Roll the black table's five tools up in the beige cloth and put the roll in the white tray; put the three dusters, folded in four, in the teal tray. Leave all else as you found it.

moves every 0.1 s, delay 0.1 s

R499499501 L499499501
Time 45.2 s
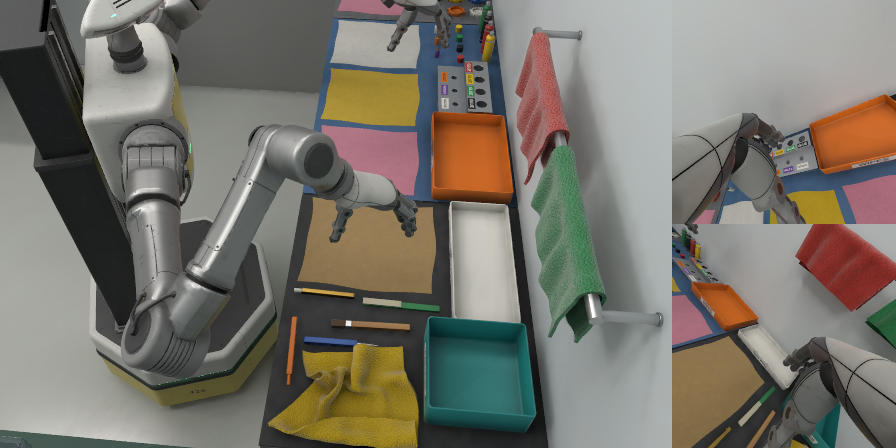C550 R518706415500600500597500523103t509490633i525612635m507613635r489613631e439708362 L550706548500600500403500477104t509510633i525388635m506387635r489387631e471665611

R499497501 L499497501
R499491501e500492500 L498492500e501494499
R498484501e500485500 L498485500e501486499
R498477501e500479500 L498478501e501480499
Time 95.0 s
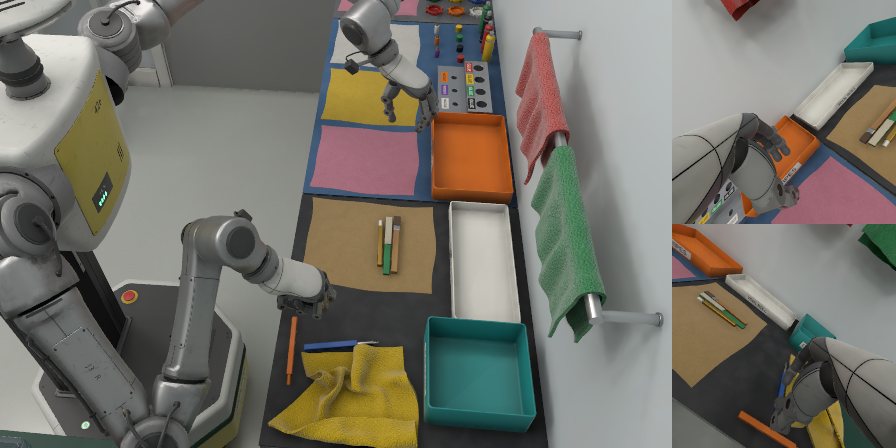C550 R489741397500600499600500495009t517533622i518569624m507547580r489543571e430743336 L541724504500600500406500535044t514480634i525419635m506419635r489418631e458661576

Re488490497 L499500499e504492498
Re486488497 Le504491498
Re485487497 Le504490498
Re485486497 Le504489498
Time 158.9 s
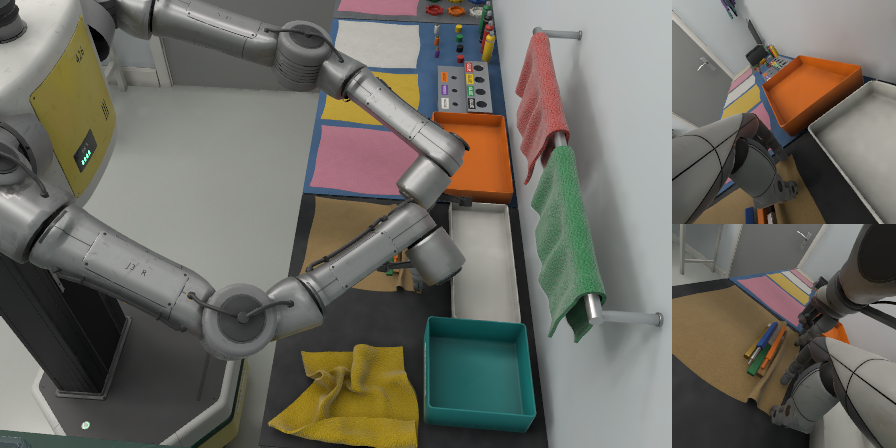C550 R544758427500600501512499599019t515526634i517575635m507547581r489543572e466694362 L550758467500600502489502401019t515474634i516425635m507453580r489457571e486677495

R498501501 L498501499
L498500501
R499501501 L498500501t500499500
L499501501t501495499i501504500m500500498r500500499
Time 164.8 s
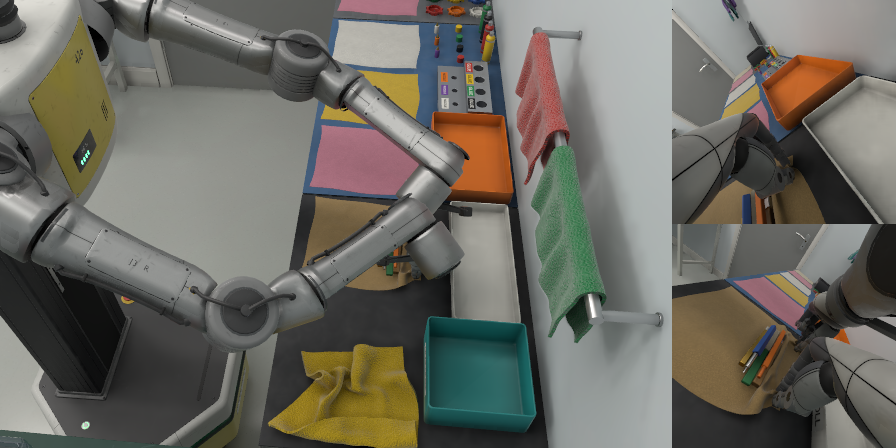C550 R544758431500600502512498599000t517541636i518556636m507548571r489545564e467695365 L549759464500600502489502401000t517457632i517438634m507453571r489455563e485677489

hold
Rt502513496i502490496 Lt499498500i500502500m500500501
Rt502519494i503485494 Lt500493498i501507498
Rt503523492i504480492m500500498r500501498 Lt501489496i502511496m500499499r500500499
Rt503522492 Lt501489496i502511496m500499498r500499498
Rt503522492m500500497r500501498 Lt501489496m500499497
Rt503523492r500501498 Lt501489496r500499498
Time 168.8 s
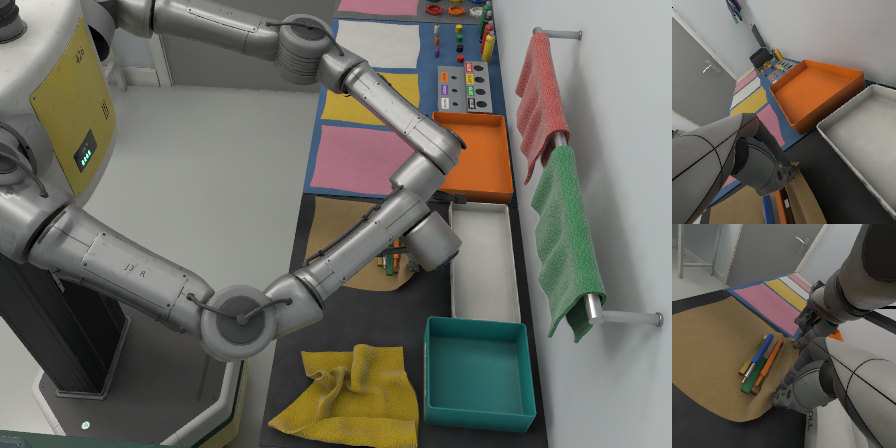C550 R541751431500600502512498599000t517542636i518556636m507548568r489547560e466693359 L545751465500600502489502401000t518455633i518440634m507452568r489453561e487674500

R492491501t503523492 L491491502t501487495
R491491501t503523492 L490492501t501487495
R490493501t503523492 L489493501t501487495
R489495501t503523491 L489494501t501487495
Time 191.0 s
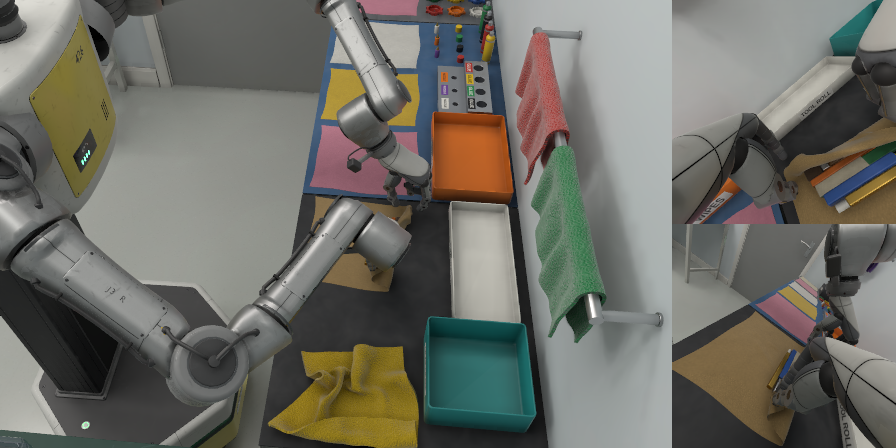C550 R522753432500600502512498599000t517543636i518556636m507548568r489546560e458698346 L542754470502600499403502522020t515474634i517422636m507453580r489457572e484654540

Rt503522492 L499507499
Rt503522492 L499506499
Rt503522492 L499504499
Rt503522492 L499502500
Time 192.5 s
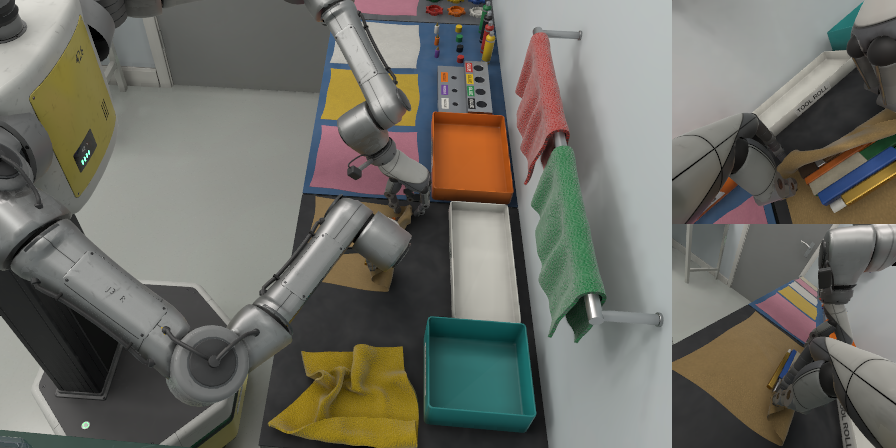C550 R522753432500600502512498599000t517543636i518556636m507548568r489546560e458698346 L542757469502600499403502522011t515469634i516429636m507453580r489457572e484657539

Rt503522492 Lt501496500i501506500
Rt503522492 Li501506500
Rt503522492 Lt501496500i501506500
Rt503522492 Lt500496500i500506500
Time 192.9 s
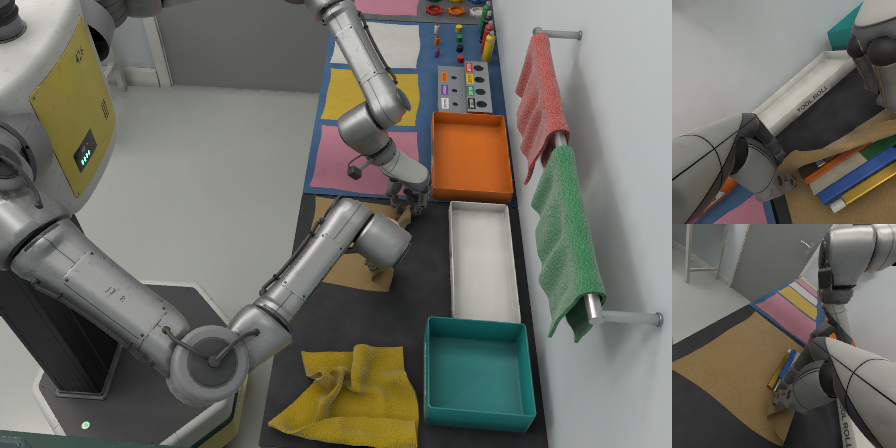C550 R522753432500600502512498599000t517543636i518556636m507548568r489546560e458698346 L542757469502600499403502522004t516465634i517437636m507453580r489457572e484657539

Rt503522492 Lt501496500i501506500
Rt503522492 Lt501496500i501506499
Rt503522492 Lt501496500i501506499
Rt503522492 Lt501496500i501505499
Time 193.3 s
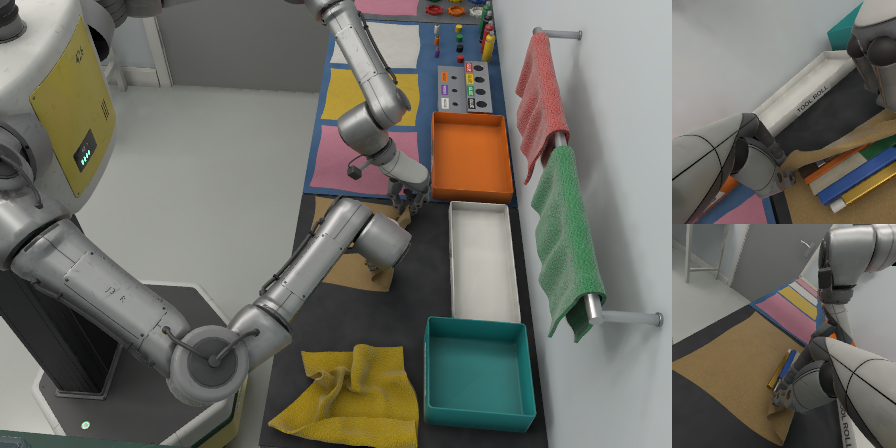C550 R522753432500600502512498599000t517543636i518556636m507548568r489546560e458698346 L542757469502600499403502522000t517460634i518444636m507453580r489457572e484657539

Rt503522492 Lt501495500
Rt503522492 Lt501494500i500505499
Rt503522492
Rt503522492 Lt501492497i501508497r500500499
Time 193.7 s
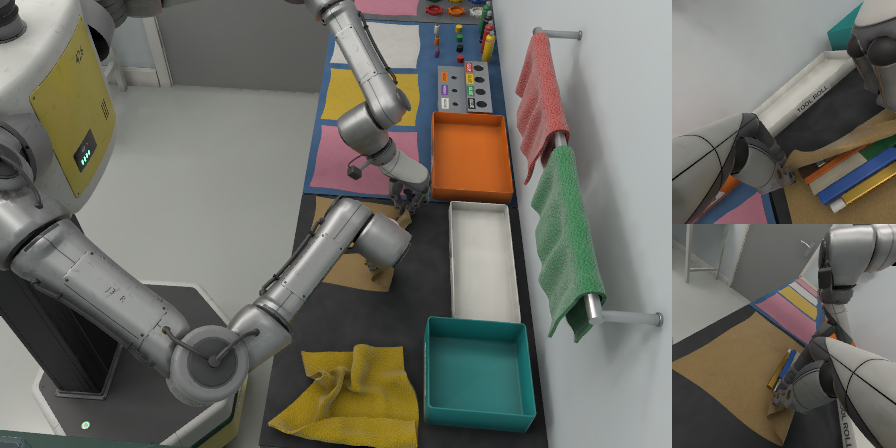C550 R522753432500600502512498599000t517543636i518557636m507548568r489546560e458698346 L542757469502600499403502522000t517459635i518443636m507453580r489457572e484657539

Rt503522492 Lt502485494i503515494m500500497r500500497
Rt503522492 Lt503479492i504521492
Rt503522492 Lt502479492m500500496r500500497
Rt503522492 Lt502479493m500500497r500500497
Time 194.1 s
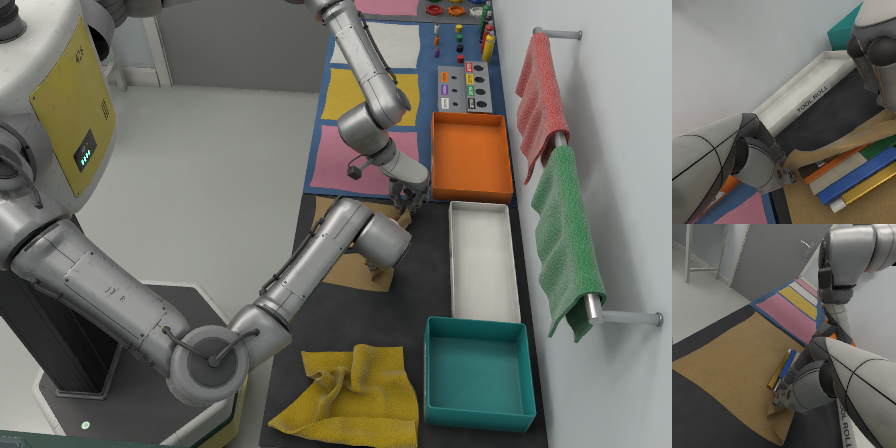C550 R522753432500600502512498599000t517543636i518557636m507548568r489546560e458698346 L542757469502600499403502522000t517460635i518445635m507453577r489457569e484657539

Rt503522492 Lt503477492i504519492m500500497r500500497
Rt503522492 Lt503476492m500500497r500500497
Rt503522492 Lt503476492m500500497r500500497
Rt503522492 Lt503476492m500500497r500499497
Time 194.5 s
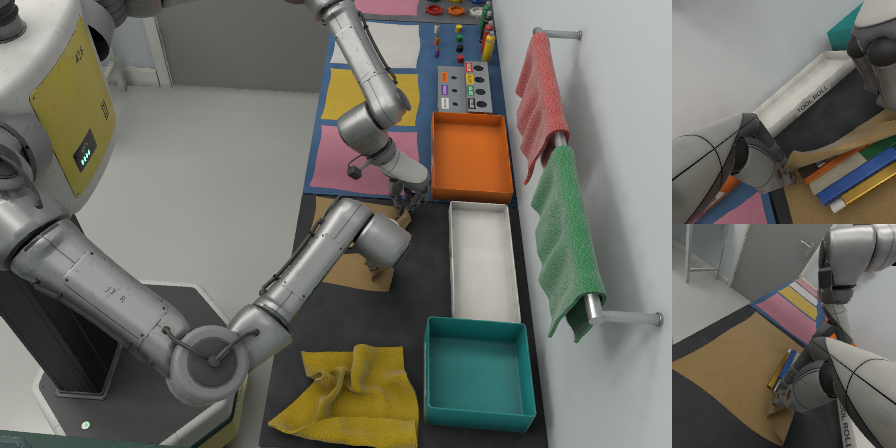C550 R522753432500600502512498599000t517543636i518557636m507548568r489546560e458698347 L542757469502600499403503522000t517461636i518446635m507453574r489457565e484657539

Rt503522492 Lt503476492m500500497r500499497
Rt503522492 Lt503476492m500500497
Rt503522492 Lt503476491m500499497r500499498
Rt503522492 Lt503476491
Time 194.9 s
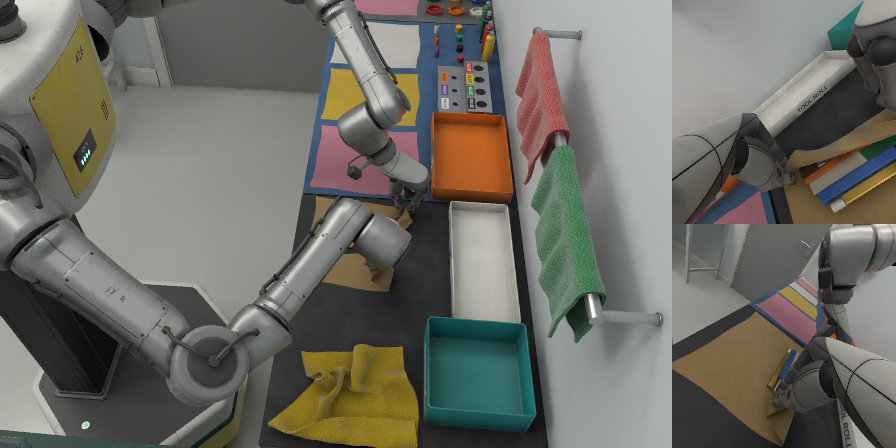C550 R522753432500600502512498599000t517543636i518557636m507548568r489546560e458698347 L542757469502600499403502522000t517461636i518446635m507453569r489455562e484657539

Rt503522492 Lt503476491i504519491r500499499
Rt503522492 Lt503476491m500499499r499498499
Rt503522492 Lt503475491
Rt503522492 L498498500t503476492
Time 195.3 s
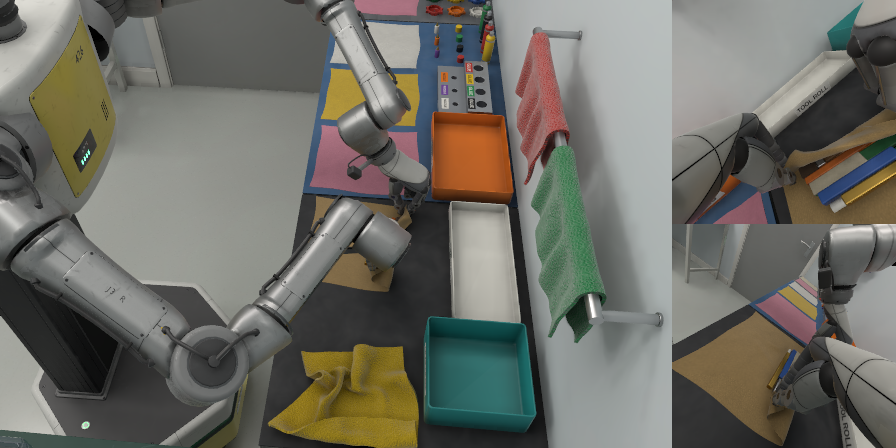C550 R522753432500600502512498599000t517543636i518557636m507548568r489546560e458698346 L542757469502600499403502522000t517461636i518446635m507451568r489453560e484657539

Rt503522492 L497496500t503476492
Rt503522492 L497494500t503476492i504519492
Rt503522492 L497493500t503476492
Rt503522492 L497492500t503476491
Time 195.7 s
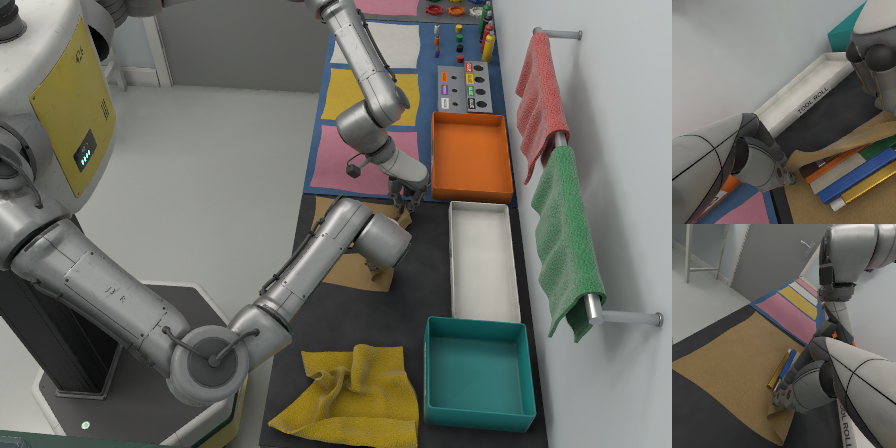C550 R522753432500600502512498599000t517543636i518557636m507548568r489546560e458698346 L542755469502600499402503522000t516461636i518446635m507451568r488453560e484655540

Rt503522492 L496492500t503475491
Rt503522492 L496493500t503475491
Rt503522492 L496493500t503475491
Rt503522492 L495493500t503475491
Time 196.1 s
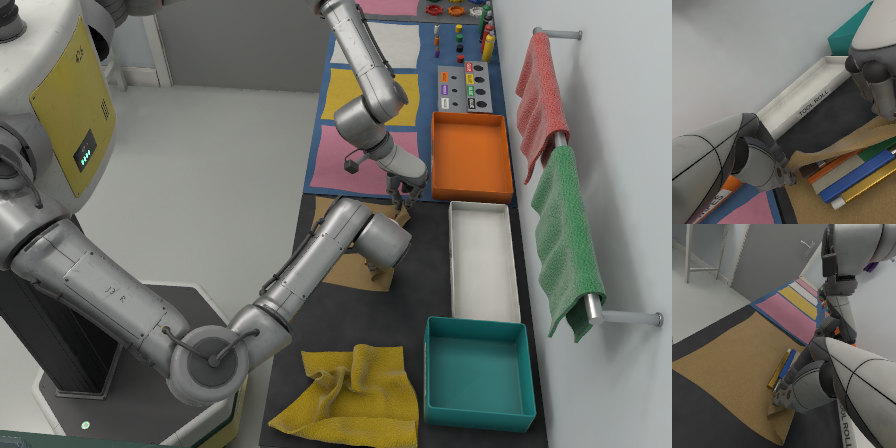C550 R522753432500600502512498599000t517543636i518557636m507548568r489546560e458698346 L541753470502600499403503522000t516461636i518447635m507451568r488453560e483654541

Rt503522492 L495494500t503475491
Rt503522492 L495494500t503475491
Rt503522492 L495494499t503475491
Rt503522492 L496495499t503475491
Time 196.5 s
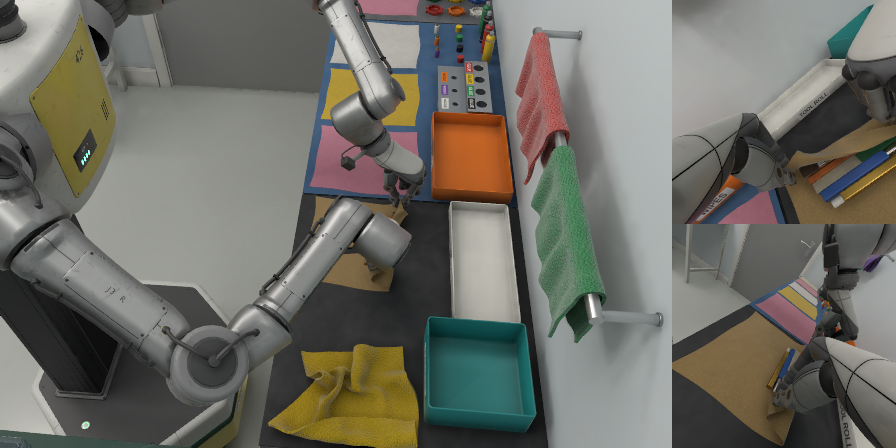C550 R522753432500600502512498599000t517543636i518557636m507548568r489546560e458698346 L539751469502600499403503522000t516461636i518447635m507451568r488453560e483652542

Rt503522492 L497497500t503475491
Rt503522492 L498498500t503475491
Rt503522492 Lt503475491
Rt503522492 Lt503475491
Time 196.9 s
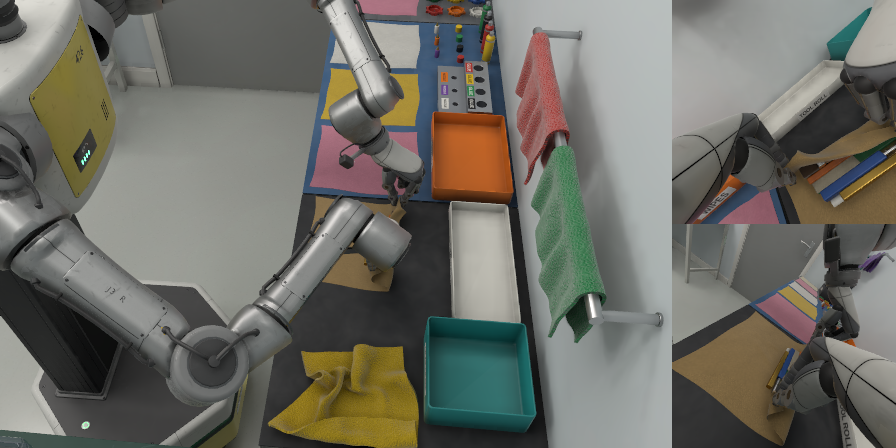C550 R522753432500600502512498599000t517543636i518557636m507548568r489546560e458698346 L538750469502600499403502522000t516461636i518447635m507451568r488453560e483651543

Rt503522492 L498499500t503475491
Rt503522492 Lt503475491
Rt503522492 Lt503475491
Rt503522492 Lt503475491
Rt503522492 Lt503475491
Rt503522492 Lt503475491
Rt503522492 Lt503475491
Rt503522492 Lt503475491
Rt503522492 Lt503475491
Rt503522492 Lt503475491
Rt503522492 Lt503475491
Rt503522492 Lt503475491
Rt503522492 Lt503475491
Rt503522492 Lt503475491
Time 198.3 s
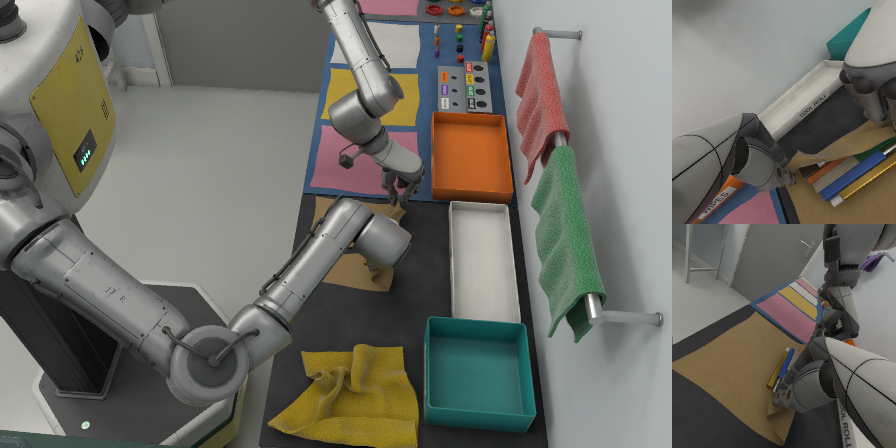C550 R522753432500600502512498599000t517543636i518557636m507548568r489546560e458698346 L538750469502600499403502522000t516461636i518447635m507451568r488453560e483651543

Rt503522492 Lt503475491
Rt503522492 Lt503475491
Rt503522492 Lt503475491
Rt503522492 Lt503475491
Rt503522492 Lt503475491
Rt503522492 Lt503475491
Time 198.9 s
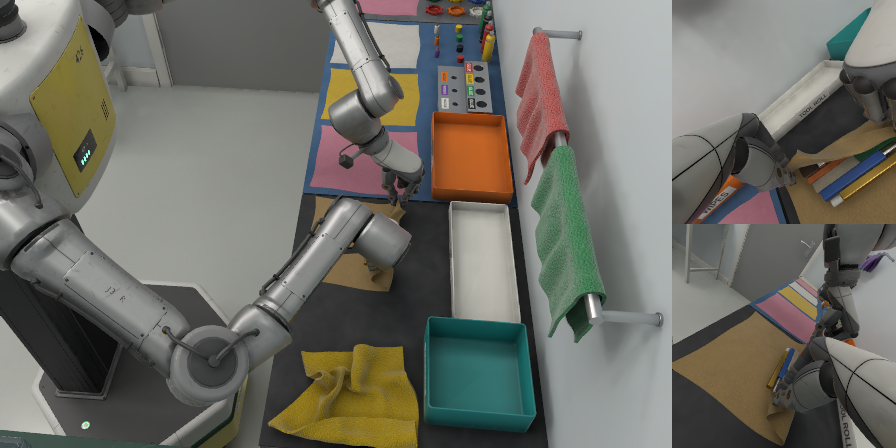C550 R522753432500600502512498599000t517543636i518557636m507548568r489546560e458698346 L538750469502600499403502522000t516461636i518447635m507451568r488453560e483651543

Rt503522492 Lt503475491
Rt503522492 Lt503475491
Rt503522492 Lt503475491
Rt503522492 Lt503475491
Rt503522492 Lt503475491
Rt503522492 Lt503475491
Rt503522492 Lt503475491
Rt503522492 Lt503475491
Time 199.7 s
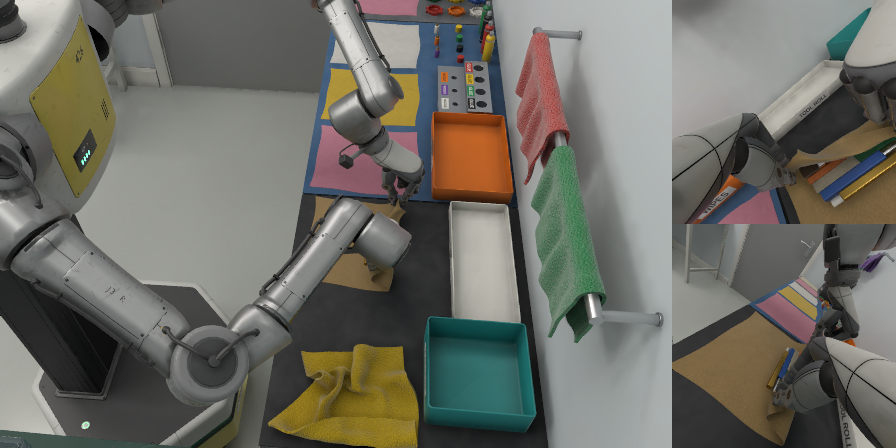C550 R522753432500600502512498599000t517543636i518557636m507548568r489546560e458698346 L538750469502600499403502522000t516461636i518447635m507451568r488453560e483651543

Rt503522492 Lt503475491
Rt503522492 Lt503475491
Rt503522492 Lt503475491
Rt503522492 Lt503475491
Rt503522492 Lt503475491
Rt503522492 Lt503475491
Rt503522492 Lt503475491
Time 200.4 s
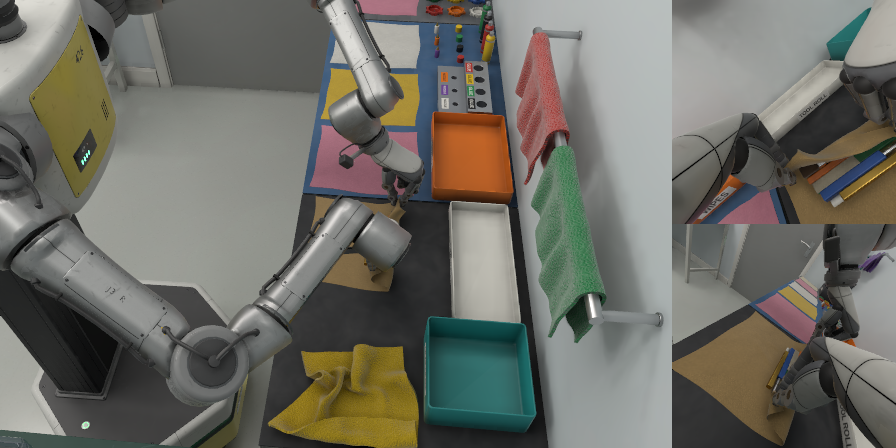C550 R522753432500600502512498599000t517543636i518557636m507548568r489546560e458698346 L538750469502600499403502522000t516461636i518447635m507451568r488453560e483651543

Rt503522492 Lt503475491
Rt503522492 Lt503475491
Rt503522492 Lt503475491
Rt503522492 Lt503475491
Rt503522492 Lt503475491
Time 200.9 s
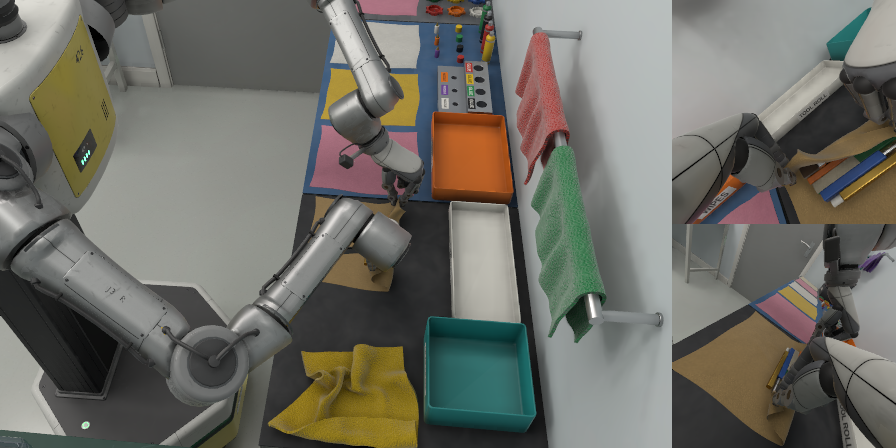C550 R522753432500600502512498599000t517543636i518557636m507548568r489546560e458698346 L538750469502600499403502522000t516461636i518447635m507451568r488453560e483651543

Rt503522492 Lt503475491
Rt503522492 Lt503475491
Rt503522492 Lt503475491
Rt503522492 Lt503475491
Rt503522492 Lt503475491
Rt503522492 Lt503475491
Rt503522492 Lt503475491
Rt503522492 Lt503475491
Rt503522492 Lt503475491
Rt503522492 Lt503475491
Rt503522492 Lt503475491
Rt503522492 Lt503475491
Rt503522492 Lt503475491
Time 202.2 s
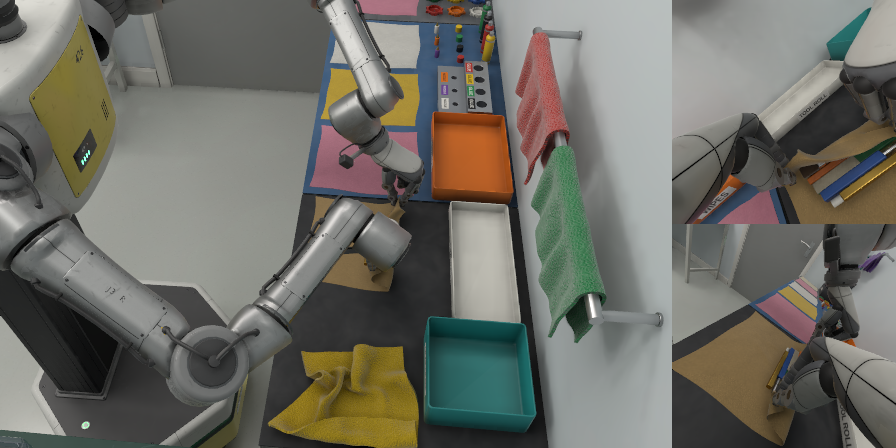C550 R522753432500600502512498599000t517543636i518557636m507548568r489546560e458698346 L538750469502600499403502522000t516461636i518447635m507451568r488453560e483651543

Rt503522492 Lt503475491
Rt503522492 Lt503475491
Rt503522492 Lt503475491
Rt503522492 Lt503475491
Rt503522492 Lt503475491
Rt503522492 Lt503475491
Rt503522492 Lt503475491
Rt503522492 Lt503475491
R499498500t503522492 Lt503475491
R500497500t503522492 Lt503475491
R502495500t503522492 L498498500t503475491
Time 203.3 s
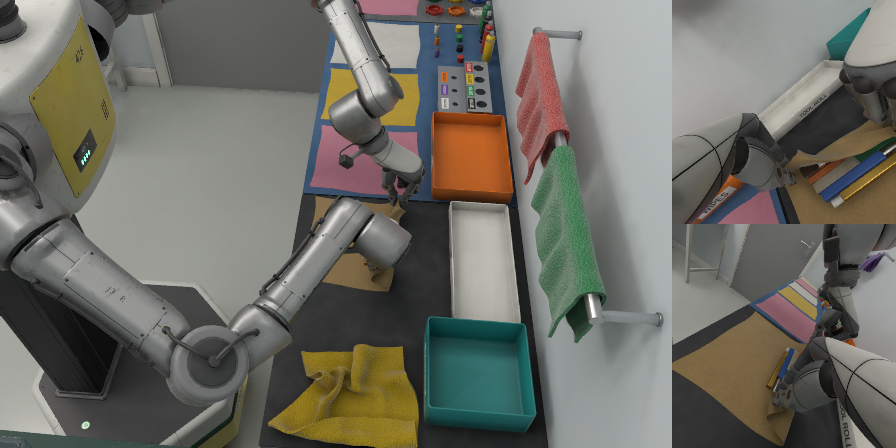C550 R522753432500600502512498599000t517543636i518557636m507548568r489546560e458698346 L538750469502600499403502522000t516461636i518447635m507451568r488453560e483651543

R503493500t503522492 L497497500t503475491
R503492499t503522492 L496497500t503475491
R503492499t503522492 Lt503475491
R503492499t503522492 L497497501t503475491
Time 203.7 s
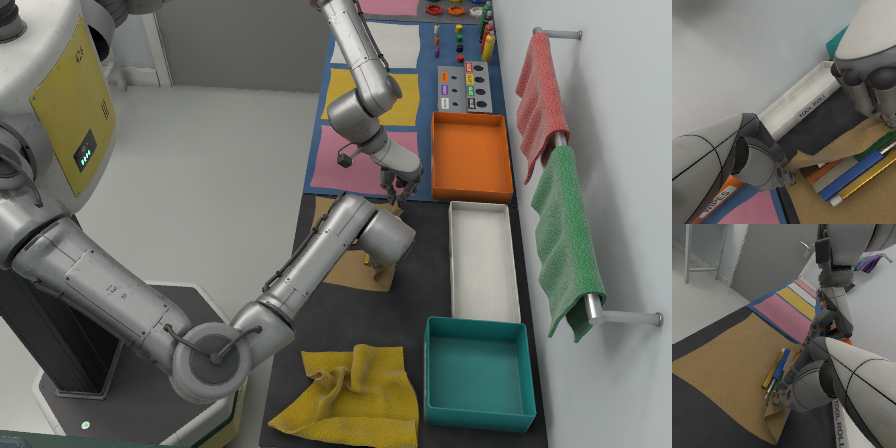C550 R524750432500600502512498599000t517543636i518557636m507548568r489546560e459696347 L537749469502600499403502522000t516461636i518447635m507451568r488453560e483651543

R503492500t503522492 L496496501t503475491
R503492500t503522492 L495495500t503475491
R503492500t503522492 L495495500t503475491
R503493500t503522492 L495494500t503475491
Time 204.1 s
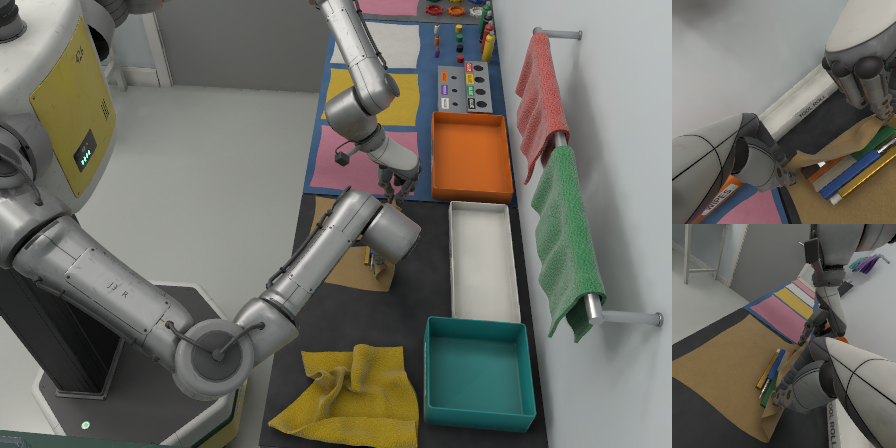C550 R525747432500600502512498599000t517543636i518557636m507548568r489546560e460695347 L536748470502600499403503522000t516461636i518447635m507451568r488453560e482650544

R503494500t503522492 L496494500t503475491
R503494499t503522492 L495494500t503475491
R502494499t503522492 L495494500t503475491
R501495500t503522492 L496493500t503475491
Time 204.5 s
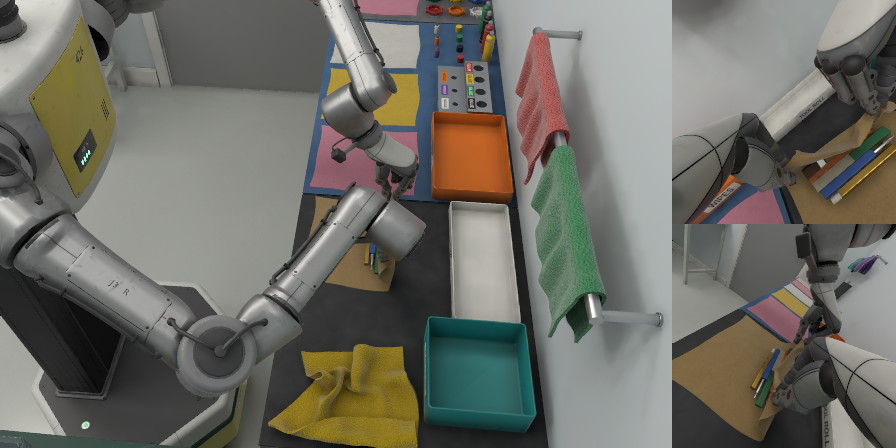C550 R527745432500600502512498599000t517543636i518557636m507548568r489546560e461693348 L534746470502600499403503522000t516461636i518447635m507451568r488453560e482648545

R500495500t503522492 L496494500t503475491
R499495500t503522492 L496495500t503475491
R499495500t503522492 L496495501t503475491
R499495500t503522492 L496494501t503475491
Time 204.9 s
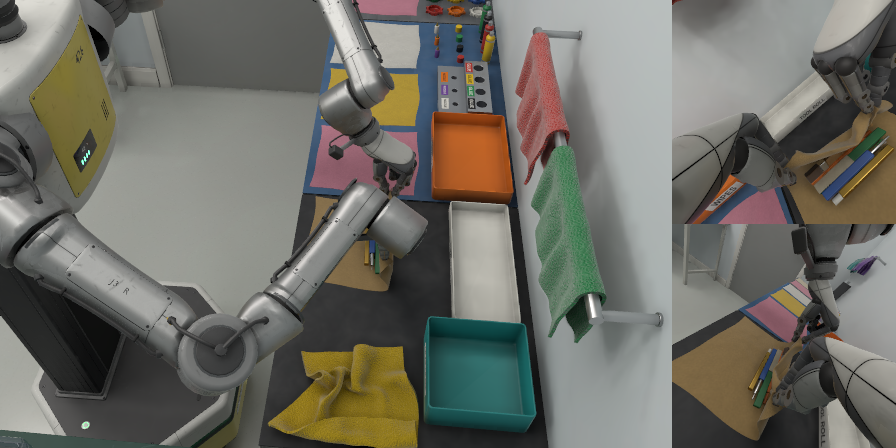C550 R527743432500600502512498599000t517543636i518557636m507548568r489546560e461693348 L533744470502600499403503522000t516461636i518447635m507451568r488453560e481647546

R499495500t503522492 L496495500t503475491
R499496500t503522492 L496495500t503475491
R499497500t503522492 L496496500t503475491
R499497500t503522492 L497497500t503475491
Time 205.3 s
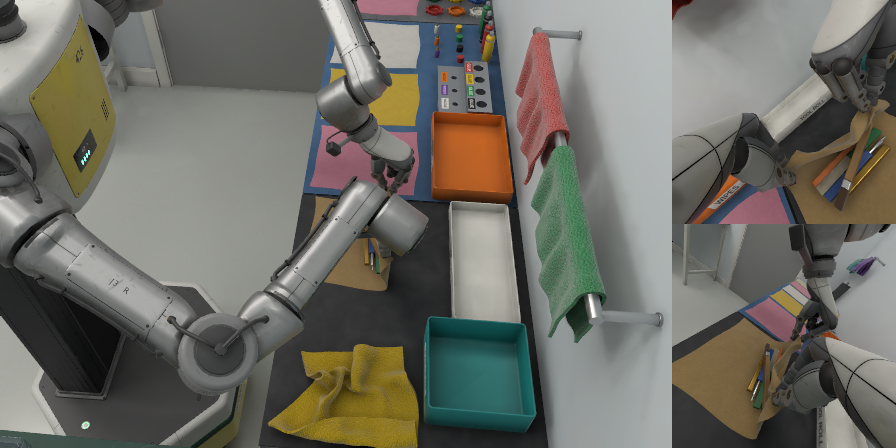C550 R527742432500600502512498599000t517543636i518557636m507548568r489546560e462692348 L532742470502600499403503522000t516461636i518447635m507451568r488453560e481646547

Rt503522492 L498498500t503475491
Rt503522492 Lt503475491
Rt503522492 Lt503475491
Rt503522492 Lt503475491
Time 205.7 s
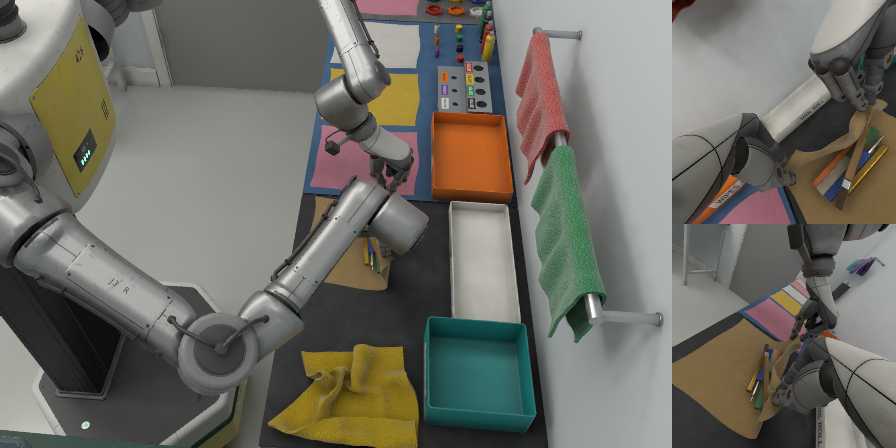C550 R527742432500600502512498599000t517543636i518557636m507548568r489546560e462692348 L532742470502600499403502522000t516461636i518447635m507451568r488453560e481646547

Rt503522492 Lt503475491
Rt503522492 Lt503475491
Rt503522492 Lt503475491
Rt503522492 Lt503475491
Rt503522492 Lt503475491
Rt503522492 Lt503475491
Rt503522492 Lt503475491
Rt503522492 Lt503475491
Rt503522492 Lt503475491
Rt503522492 Lt503475491
Rt503522492 Lt503475491
Rt503522492 Lt503475491
Rt503522492 Lt503475491
Rt503522492 Lt503475491
Rt503522492 Lt503475491
Rt503522492 Lt503475491
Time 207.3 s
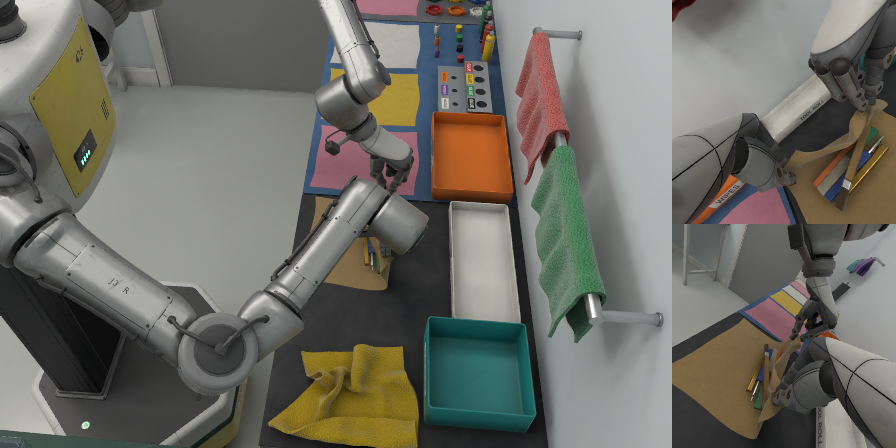C550 R527742432500600502512498599000t517543636i518557636m507548568r489546560e462692348 L532742470502600499403502522000t516461636i518447635m507451568r488453560e481646547

Rt503522492 Lt503475491
Rt503522492 Lt503475491
Rt503522492 Lt503475491
Rt503522492 Lt503475491
Rt503522492 Lt503475491
Rt503522492 Lt503475491
Rt503522492 Lt503475491
Rt503522492 Lt503475491
Rt503522492 Lt503475491
Rt503522492 Lt503475491
Rt503522492 Lt503475491
Rt503522492 Lt503475491
Rt503522492 Lt503475491
Rt503522492 Lt503475491
Rt503522492 Lt503475491
Rt503522492 Lt503475491
Rt503522492 Lt503475491
Rt503522492 Lt503475491
Rt503522492 Lt503475491
Rt503522492 Lt503475491
Rt503522492 Lt503475491
Rt503522492 Lt503475491
Rt503522492 Lt503475491
Rt503522492 Lt503475491
Rt503522492 Lt503475491
Rt503522492 Lt503475491
Rt503522492 Lt503475491
Rt503522492 Lt503475491
Rt503522492 Lt503475491
Rt503522492 Lt503475491
Rt503522492 Lt503475491
Rt503522492 Lt503475491
Rt503522492 Lt503475491
Rt503522492 Lt503475491
Rt503522492 Lt503475491
Rt503522492 Lt503475491
Rt503522492 Lt503475491
Rt503522492 Lt503475491
Rt503522492 Lt503475491
Rt503522492 Lt503475491
Rt503522492 Lt503475491
Rt503522492 Lt503475491
Rt503522492 Lt503475491
Rt503522492 Lt503475491
Rt503522492 Lt503475491
Rt503522492 Lt503475491
Rt503522492 Lt503475491
Rt503522492 Lt503475491
Rt503522492 Lt503475491
Rt503522492 Lt503475491
Rt503522492 Lt503475491
Rt503522492 Lt503475491
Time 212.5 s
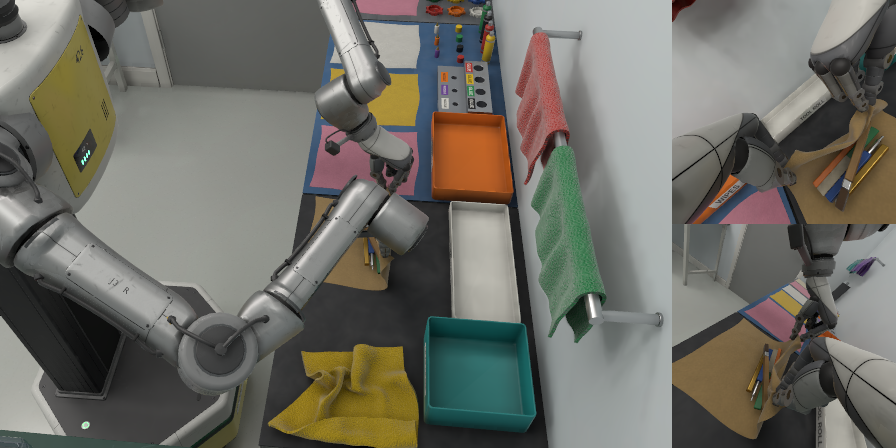C550 R527742432500600502512498599000t517543636i518557636m507548568r489546560e462692348 L532742470502600499403502522000t516461636i518447635m507451568r488453560e481646547

Rt503522492 Lt503475491
Rt503522492 Lt503475491
Rt503522492 Lt503475491
Rt503522492 Lt503475491
Rt503522492 Lt503475491
Rt503522492 Lt503475491
Rt503522492 Lt503475491
Rt503522492 Lt503475491
Rt503522492 Lt503475491
Rt503522492 Lt503475491
Rt503522492 Lt503475491
Rt503522492 Lt503475491
Rt503522492 Lt503475491
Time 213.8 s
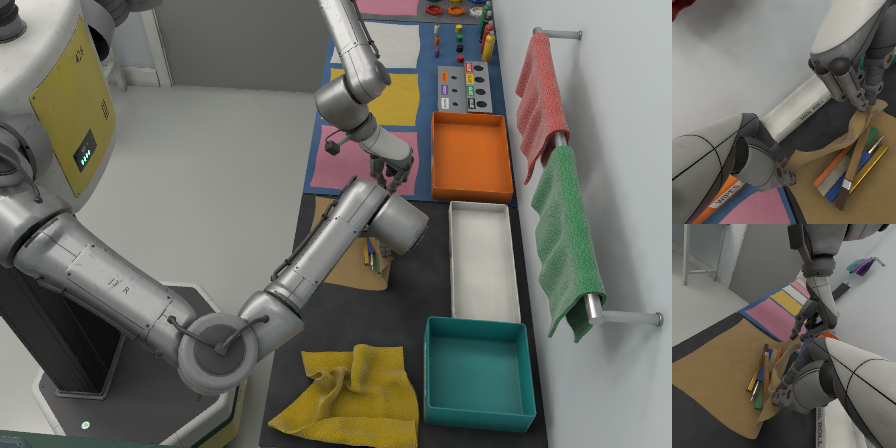C550 R527742432500600502512498599000t517543636i518557636m507548568r489546560e462692348 L532742470502600499403502522000t516461636i518447635m507451568r488453560e481646547

Rt503522492 Lt503475491
Rt503522492 Lt503475491
Rt503522492 Lt503475491
Rt503522492 Lt503475491
Rt503522492 Lt503475491
Rt503522492 Lt503475491
Rt503522492 Lt503475491
Rt503522492 Lt503475491
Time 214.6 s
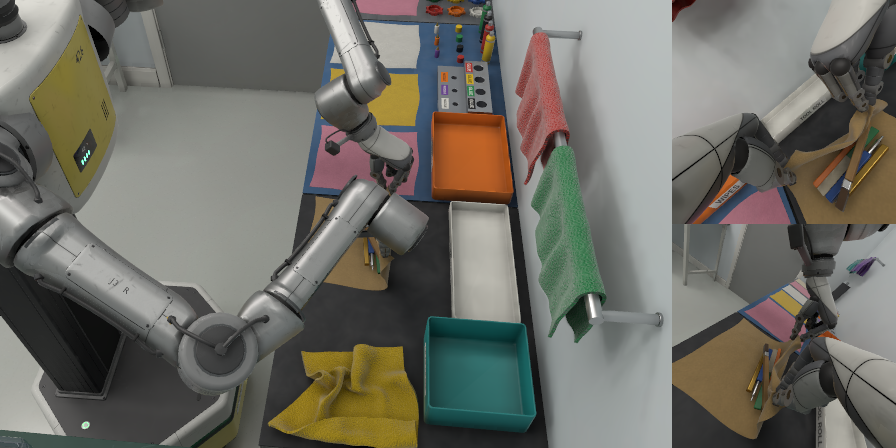C550 R527742432500600502512498599000t517543636i518557636m507548568r489546560e462692348 L532742470502600499403502522000t516461636i518447635m507451568r488453560e481646547

Rt503522492 Lt503475491
Rt503522492 Lt503475491
Rt503522492 Lt503476491
Rt503522492 Lt503476491
Rt503522492 Lt503476491
Rt503522492 Lt503475491
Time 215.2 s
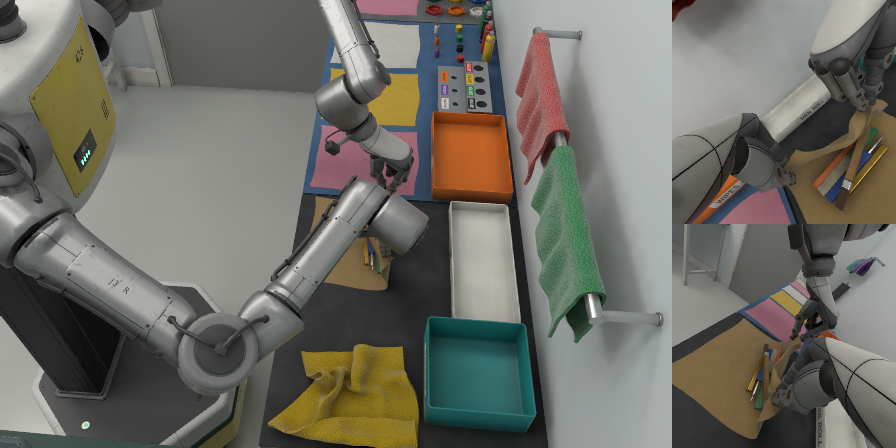C550 R527742432500600502512498599000t517543636i518557636m507548568r489546560e462692348 L532742470502600499403502522000t516461636i518447635m507451568r488453560e481646547

Rt503522492 Lt503475492
Rt503522492 Lt503475492
Rt503522492 Lt503475491
Rt503522492 Lt503476491
Rt503522492 Lt503476491
Rt503522492 Lt503476491
Rt503522492 Lt503475491
Rt503522492 Lt503475491
Rt503522492 Lt503475491
Rt503522492 Lt503476491
Rt503522492 Lt503476491
Rt503522492 Lt503475491
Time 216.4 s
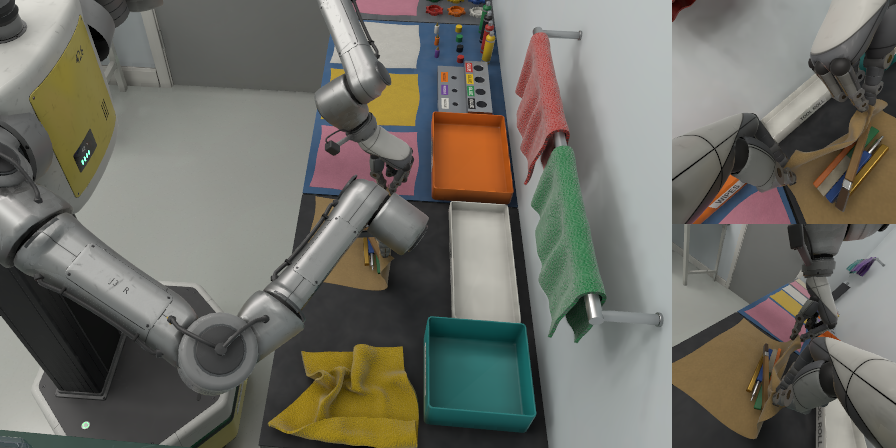C550 R527742432500600502512498599000t517543636i518557636m507548568r489546560e462692348 L532742470502600499403502522000t517461636i518447635m507451568r488453560e481646547

Rt503522492 Lt503475491
Rt503522492 Lt503475491
Rt503522492 Lt503475491
Rt503522492 Lt503475491
Rt503522492 Lt503475491
Rt503522492 Lt503475491
Rt503522492 Lt503475491
Rt503522492 Lt503475491
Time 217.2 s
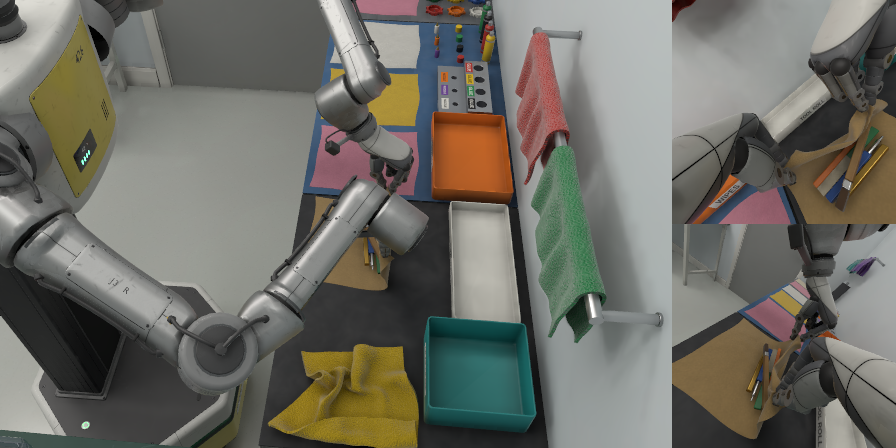C550 R527742432500600502512498599000t517543636i518557636m507548568r489546560e462692348 L532742470502600499403502522000t517461636i518447635m507451568r488453560e481646547

Rt503522492 Lt503475491
Rt503522492 Lt503475491
Rt503522492 Lt503475491
Rt503522492 Lt503475491
Rt503522492 Lt503475491
Rt503522492 Lt503475491
Rt503522492 Lt503475491
Rt503522492 Lt503476491
Rt503522492 Lt503476491
Rt503522492 Lt503476491
Rt503522492 Lt503476491
Rt503522492 Lt503475492
Rt503522492 Lt503475492
Rt503522492 Lt503475491
Rt503522492 Lt503476491
Rt503522492 Lt503476491
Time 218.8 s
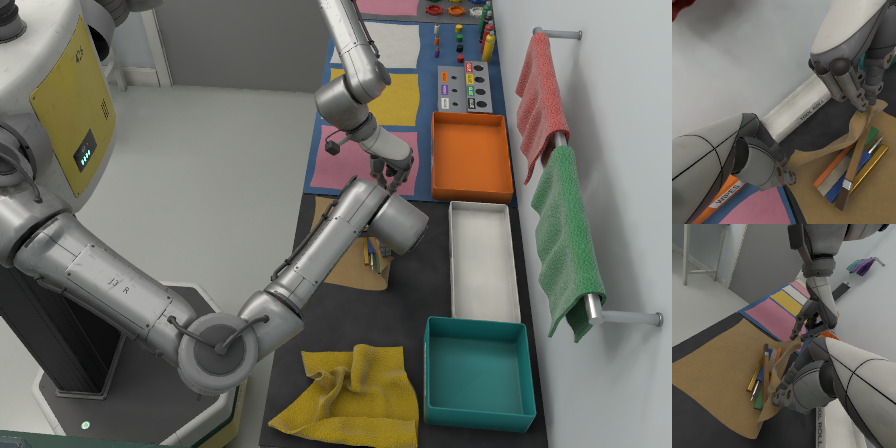C550 R527742432500600502512498599000t517543636i518557636m507548568r489546560e462692348 L532742470502600499403502522000t517460636i518446635m507451568r488453560e481646547

Rt503522492 Lt503476491
Rt503522492 Lt503476491
Rt503522492 Lt503476491
Rt503522492 Lt503476491
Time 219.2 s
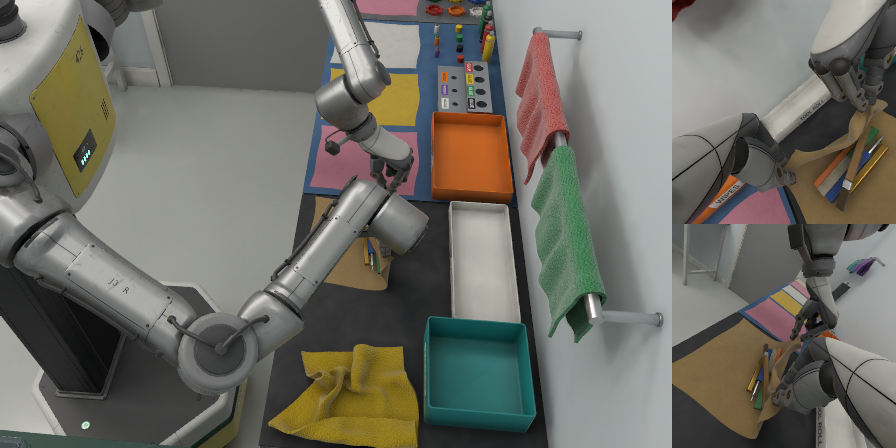C550 R527742432500600502512498599000t517543636i518557636m507548568r489546560e462692348 L532742470502600499403502522000t517460636i518447635m507451568r488453560e481646547

Rt503522492 Lt503476491
Rt503522492 Lt503476491
Rt503522492 Lt503476492
Rt503522492 Lt503476492
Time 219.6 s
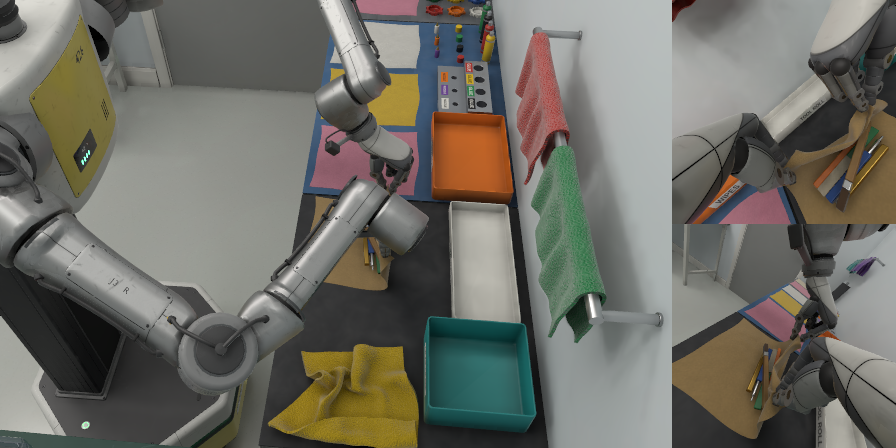C550 R527742432500600502512498599000t517543636i518557636m507548568r489546560e462692348 L532742470502600499403502522000t517460636i518447635m507451568r488453560e481646547

Rt503522492 Lt503476492
Rt503522492 Lt503476491
Rt503522492 Lt503476491
Rt503522492 Lt503476491
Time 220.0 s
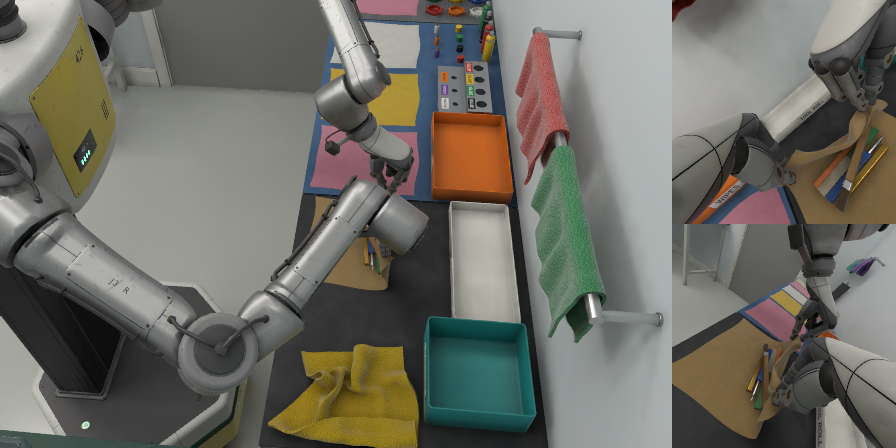C550 R527742432500600502512498599000t517543636i518557636m507548568r489546560e462692348 L532742470502600499403502522000t517460636i518446635m507451568r488453560e481646547

Rt503522492 Lt503476491
Rt503522492 Lt503476491
Rt503522492 Lt503476491
Rt503522492 Lt503476491
Rt503522492 Lt503476491
Rt503522492 Lt503476491
Rt503522492 Lt503476492
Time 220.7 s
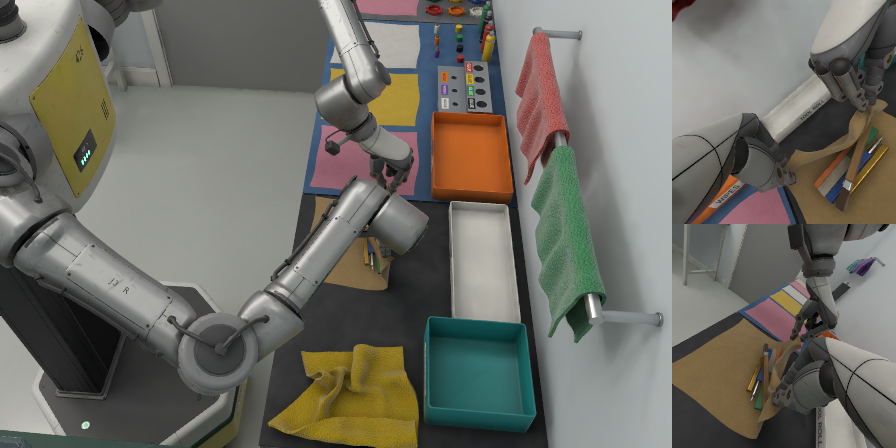C550 R527742432500600502512498599000t517543636i518557636m507548568r489546560e462692348 L532742470502600499403502522000t517460636i518446635m507451568r488453560e481646547

Rt503522492 Lt503476491
Rt503522492 Lt503476491
Rt503522492 Lt503476491
Rt503522492 Lt503476491
Rt503522492 Lt503476492
Rt503522492 Lt503476492
Rt503522492 Lt503476491
Rt503522492 Lt503476491
Rt503522492 Lt503476491
Rt503522492 Lt503476491
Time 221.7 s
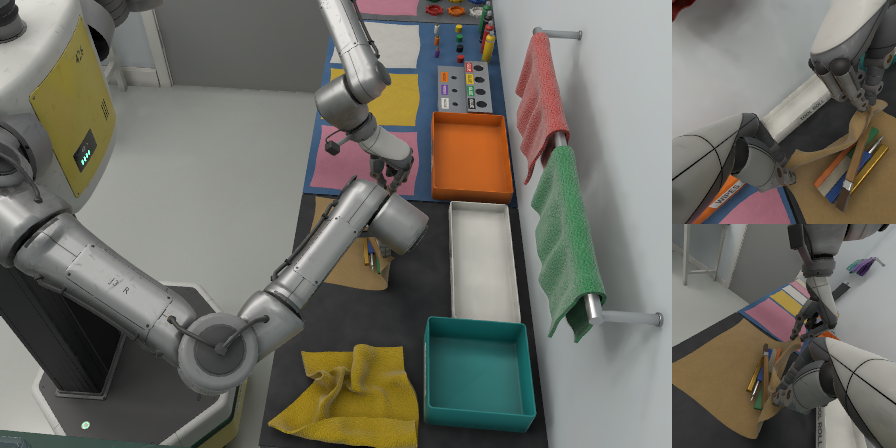C550 R527742432500600502512498599000t517543636i518557636m507548568r489546560e462692348 L532742470502600499403502522000t517460636i518447635m507451568r488453560e481646547

Rt503522492 Lt503476491
Rt503522492 Lt503476491
Rt503522492 Lt503476491
Rt503522492 Lt503476491
Rt503522492 Lt503476491
Rt503522492 Lt503476492
Rt503522492 Lt503476492
Rt503522492 Lt503476492
Rt503522492 Lt503476491
Rt503522492 Lt503476491
Rt503522492 Lt503476491
Rt503522492 Lt503476491
Rt503522492 Lt503476491
Rt503522492 Lt503476491
Rt503522492 Lt503476491
Rt503522492 Lt503476491
Rt503522492 Lt503476491
Rt503522492 Lt503476491
Rt503522492 Lt503476491
Rt503522492 Lt503476491
Rt503522492 Lt503476491
Rt503522492 Lt503476491
Rt503522492 Lt503476491
Rt503522492 Lt503476491
